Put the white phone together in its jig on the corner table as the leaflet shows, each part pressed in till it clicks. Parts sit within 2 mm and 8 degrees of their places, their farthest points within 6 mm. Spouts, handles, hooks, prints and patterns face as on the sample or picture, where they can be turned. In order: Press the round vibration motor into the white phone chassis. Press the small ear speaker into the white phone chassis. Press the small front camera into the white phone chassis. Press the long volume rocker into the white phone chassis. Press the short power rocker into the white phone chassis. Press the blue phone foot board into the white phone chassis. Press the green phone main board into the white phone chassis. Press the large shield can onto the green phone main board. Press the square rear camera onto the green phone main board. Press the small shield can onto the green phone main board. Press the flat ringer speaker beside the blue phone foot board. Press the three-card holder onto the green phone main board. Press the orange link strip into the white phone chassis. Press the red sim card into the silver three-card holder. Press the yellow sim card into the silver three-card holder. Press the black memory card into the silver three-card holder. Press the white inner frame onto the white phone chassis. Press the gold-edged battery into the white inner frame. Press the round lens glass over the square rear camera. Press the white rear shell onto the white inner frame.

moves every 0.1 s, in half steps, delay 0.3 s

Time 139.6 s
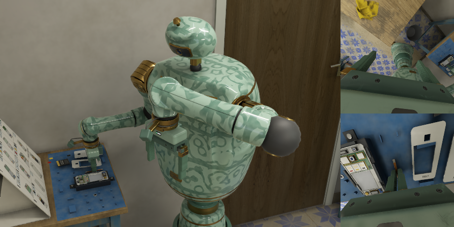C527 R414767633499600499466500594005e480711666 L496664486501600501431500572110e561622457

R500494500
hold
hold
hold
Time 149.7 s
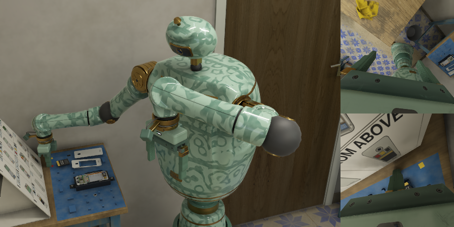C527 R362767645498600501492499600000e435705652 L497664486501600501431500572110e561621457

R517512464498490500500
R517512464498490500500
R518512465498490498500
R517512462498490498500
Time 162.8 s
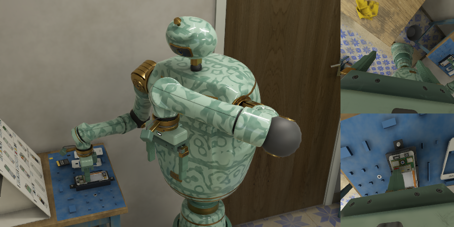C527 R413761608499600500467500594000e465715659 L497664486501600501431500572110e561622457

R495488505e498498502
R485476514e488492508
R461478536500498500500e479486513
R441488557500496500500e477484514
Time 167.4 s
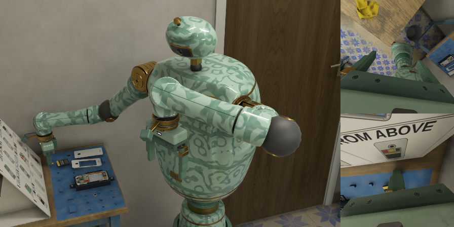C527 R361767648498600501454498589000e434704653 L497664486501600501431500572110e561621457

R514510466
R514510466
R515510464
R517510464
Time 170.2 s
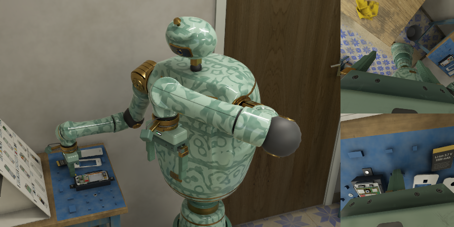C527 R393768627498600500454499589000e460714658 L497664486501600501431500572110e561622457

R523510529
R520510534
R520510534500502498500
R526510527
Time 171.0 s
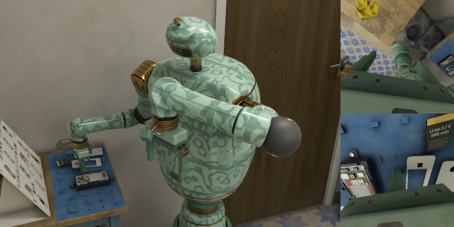C527 R402768635499600499454500589000e470712664 L497664486501600501431500572110e561622457

R536510513500504498500
R536510513500504498500
R536510513500506498500
R537510511500506498500e537500496
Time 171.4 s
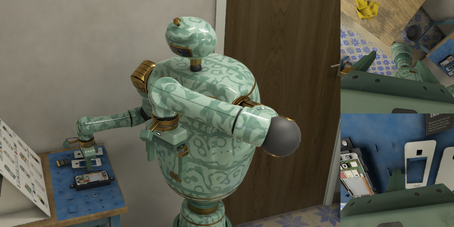C527 R409768637498600499457500590000e477711666 L497664486501600501431500572110e561622457

R538510513500506498500
R536510513
R536510513498504498500
R534510512498506498500
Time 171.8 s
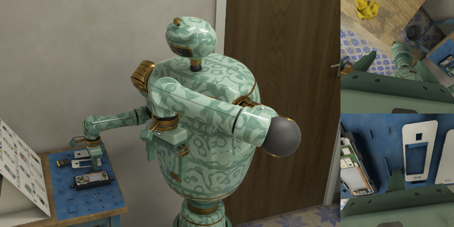C527 R415768639498600499460500592000e484710667 L497664486501600501431500572110e561622457

R532510512
R529508509500504498500
R525506508
R521506506500502498500
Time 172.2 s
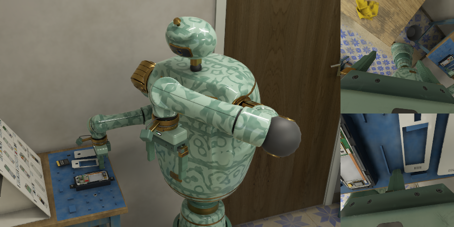C527 R422768641498600499463501593000e491709667 L497664486501600501431500572110e561622457

R515504505500502498500
R509504504
hold
hold
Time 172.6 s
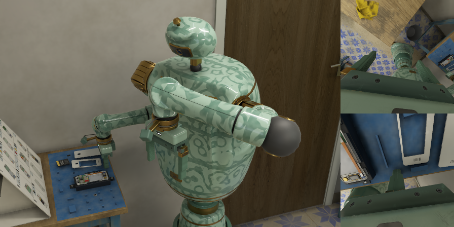C527 R426768642499600499465501594000e496707668 L497664486501600501431500572110e561622457

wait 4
R504506501500502500500
R508508503
R509508504500504500500
R511508504
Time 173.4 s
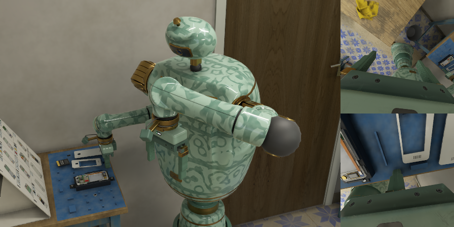C527 R427768642499600499465501594000e497707668 L497664486501600501431500572110e561622457

R513508504500504498500
R513508506
R513508506500504498500
R511508506
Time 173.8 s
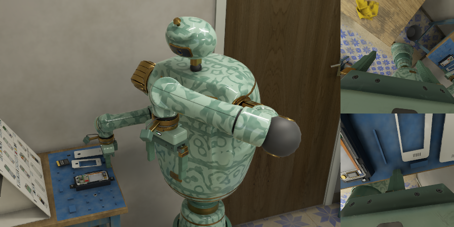C527 R429768642498600499467501595000e498707667 L497664486501600501431500572110e561622457

R509506504
R506504503
R504502503
R502500502
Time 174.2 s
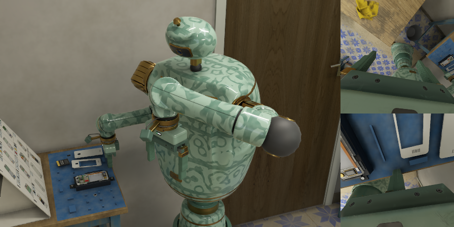C527 R430768643499600499469501595000e500706667 L497664486501600501431500572110e561622457

R502496502
R504494503
R511492506500498500500e514496499
R520494512500494500520
R522500512500494500500
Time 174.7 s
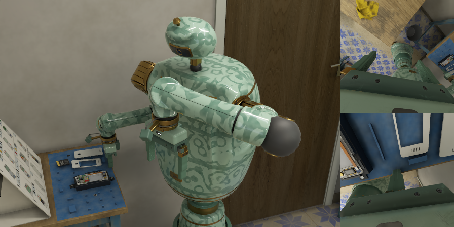C527 R431768643499600499469501595000e500706668 L496664486501600501431500572110e561622457

R517506509500496500500
R509508506500498500500
R502508502
R498506500
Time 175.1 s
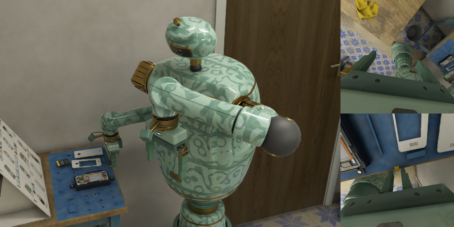C527 R434767645499600499467501594020e504704668 L497664486501600501431500572110e561622457

R494502497
hold
hold
R498500500500500500490
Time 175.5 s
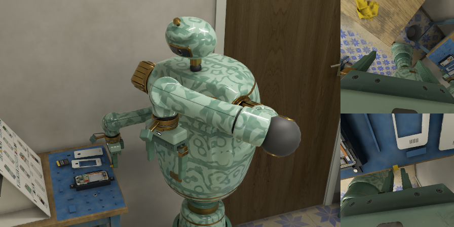C527 R435769646499600499466501594020e505704667 L496664486501600501431500572110e561622457

hold
hold
R498500502500500502497
R496496499
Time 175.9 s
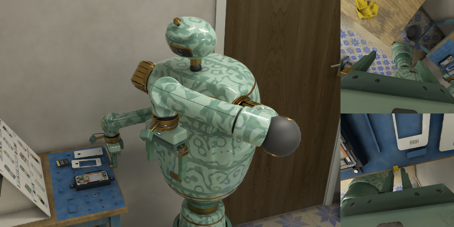C527 R435769645500600499466501594011e504704667 L497664486501600501431500572110e561622457

R495474495
R489450482500500500500
R480442454
R469452423e434518505
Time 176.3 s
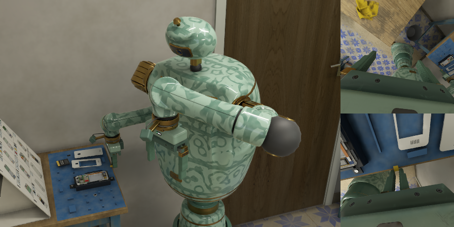C527 R435769645500600499466501594011e505704667 L497664486501600501431500572110e561622457

R462468404500502500500e416532491
R459482401e405536483
R463494412e413532476
R471500426e430528473
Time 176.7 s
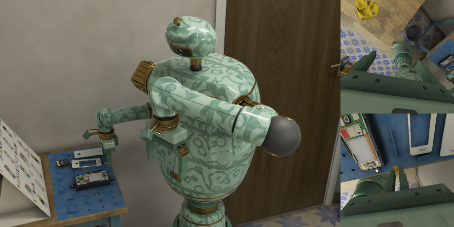C527 R430758634499600499466501594011e496705670 L497664486501600501431500572110e561621457

R481508448
R489512470
R496510487
hold
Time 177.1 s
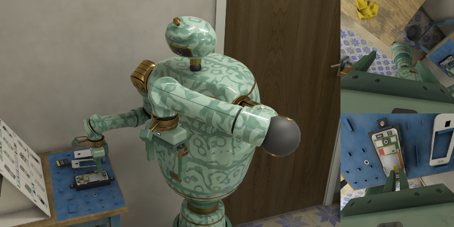C527 R423757617499600500466500594011e479711666 L496664486501600501431500572110e561621457

R500500500
hold
hold
hold
hold
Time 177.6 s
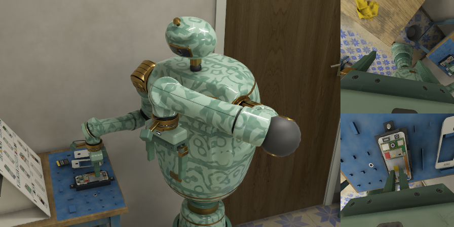C527 R422758614499600500466500594011e476713663 L496664486501600501431500572110e561622457

hold
R485502495499502504500
R469504490497502506500
R461504489497500508500
R463504489499500508500
R477508494499500506500
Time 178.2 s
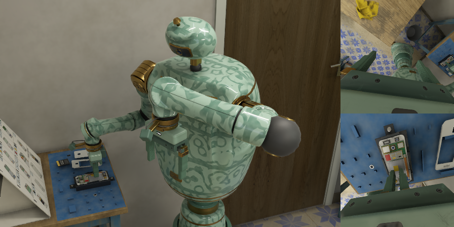C527 R420759614498600499467500594011e475714663 L497664486501600501431500572110e561622457

R492508499e506508489
R500506500
R500502500500500500505
R500500500
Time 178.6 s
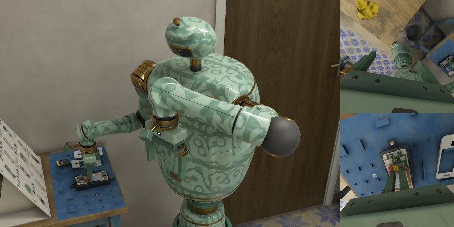C527 R413760612494600498467500594011e472715660 L496664486501600501431500572110e561622457

hold
hold
hold
R500492500
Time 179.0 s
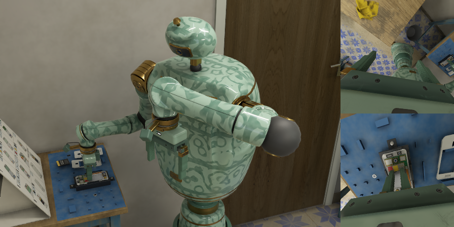C527 R413761612494600498467500594016e473716659 L496664486501600501431500572110e561622457

R500486500
R494490497501500494500
R489496496504500489500
R490500498504500491500
R496500499
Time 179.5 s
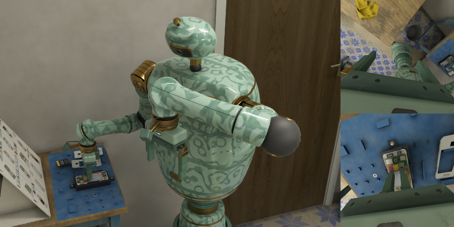C527 R413759612494600498467500594016e472716660 L496664486501600501431500572110e561622457

hold
R502498500500500500484
hold
hold
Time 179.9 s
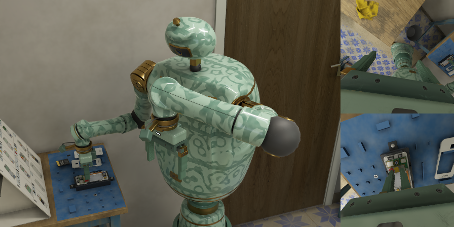C527 R412759611499600500467500594016e467715659 L496664486501600501431500572110e561622457

hold
R500502500
R500510500
R500520500
R500526500
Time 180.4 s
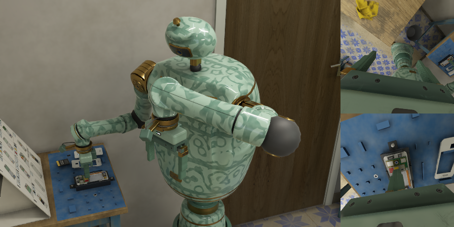C527 R412759611499600500467500594000e467715659 L496664486501600501431500572110e561622457

R502530500e517510485
R502532500
R502530500
R502518500
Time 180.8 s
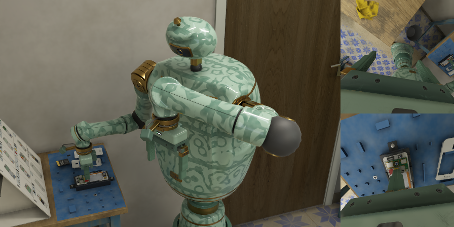C527 R412761611499600500467500594000e467716658 L497664486501600501431500572110e561622457

R502506500
R502502500
hold
hold
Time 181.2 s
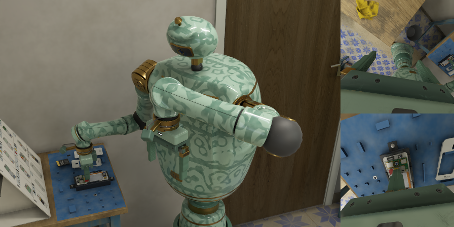C527 R412761611498600500467500594000e468716658 L497664486501600501431500572110e561622457

hold
R497492508
R489482518
R472482546
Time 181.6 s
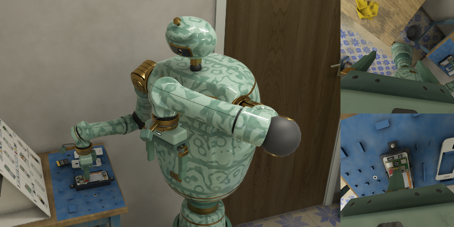C527 R412761611499600500467500594000e468716658 L497664486501600501431500572110e561621457

R455490571500498500500e492486521
R444498586498496500500e493488517
R444500588500496500500e489486514
R443498589e483484513
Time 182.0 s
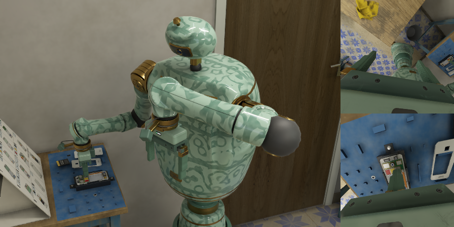C527 R409758616499600500467500594000e466714661 L496664486501600501431500572110e561621457

R443498589502496502500e480486511
R443500589e474488510
R443500589500496500500e468486507
R444500588500496500500e465484504
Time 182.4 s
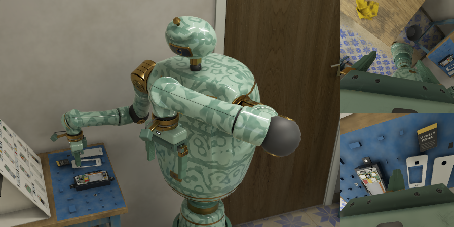C527 R397758634500600499465500594000e464711664 L496664486501600501431500572110e561621457

R446500584e461482503
R452506575502498502500e463484502
R461510562e468488498
R475514540502498500500
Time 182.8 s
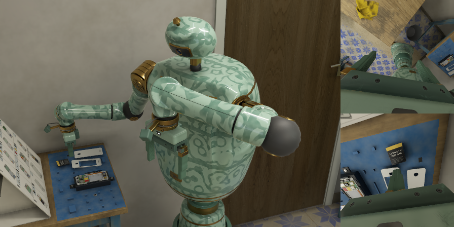C527 R385758652500600499462501593000e457708666 L496664486501600501431500572110e561621457

R488516522
R494510509
hold
hold
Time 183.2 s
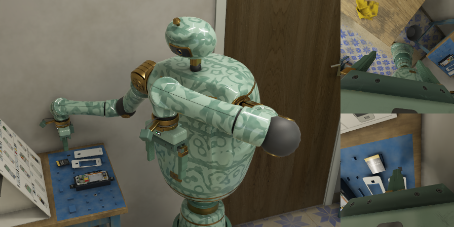C527 R377760666500600499461501592000e450705666 L496664486501600501431500572110e561622457

hold
hold
hold
hold
R500514500
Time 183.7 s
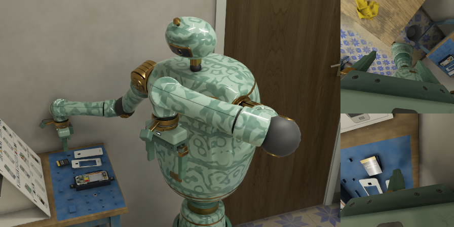C527 R376761667499600500461500592000e450705665 L496664486501600501431500572110e561622457

R500528498
R502530498502498500500
R502524500
R500516500500500502500
R500510500
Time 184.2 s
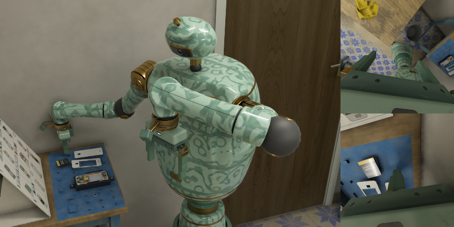C527 R376765667499600500461500592000e449705664 L496664486501600501431500572110e561622457

R500508500
R500510500
R497510495
R492510490
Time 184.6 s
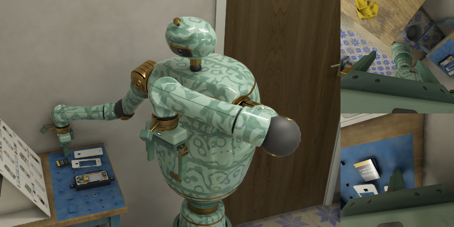C527 R376768667499600500461499592000e449706663 L497664486501600501431500572110e561622457

R484510485
R481510480
R478510476
R476510473
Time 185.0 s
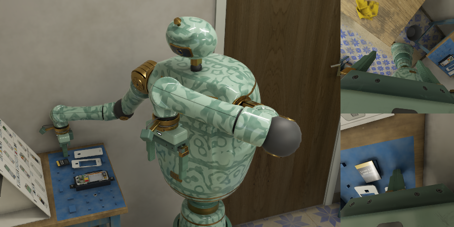C527 R375768666499600501461499592000e448706663 L497664486501600501431500572110e561622457

R476510475
R476510475
R476510473
R476510473
